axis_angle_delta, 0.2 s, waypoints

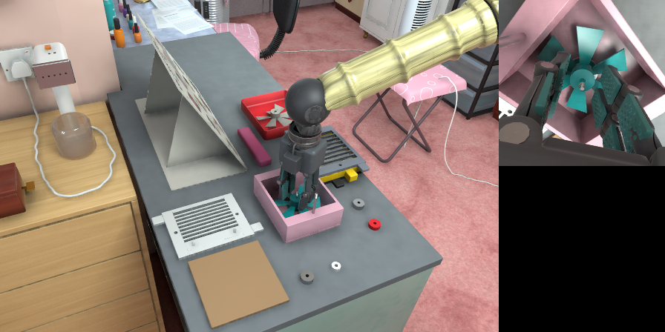R 722 -165 50, 0 0 -100, -99 -13 0, 38. Base. Camera 331 394 705, 52 -55 -65, -71 -70 2

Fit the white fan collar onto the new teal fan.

position: 0.0 0.0 6.0
base: -0.1 0.0 0.0
